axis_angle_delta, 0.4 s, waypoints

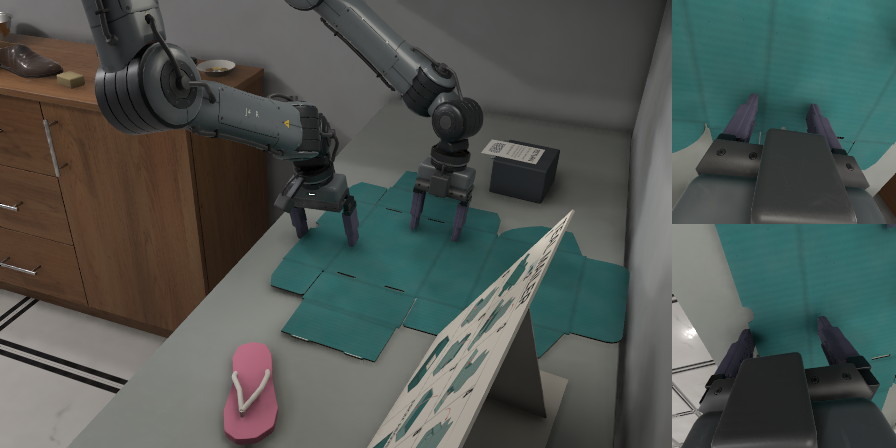R 273 13 22, 13 15 -98, 97 -22 10, 91. L 465 80 19, -9 -12 -99, -97 25 6, 70. Base. Camera 478 -994 670, -16 84 -52, 98 19 0

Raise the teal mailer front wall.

right position: 0.2 0.5 2.1; rotation: -0.17 -0.96 0.21 15.4; gripper: 9.0
left position: -1.3 0.5 -1.1; rotation: -0.29 -0.95 0.07 6.7; gripper: 7.0
base: 0.0 0.0 0.0
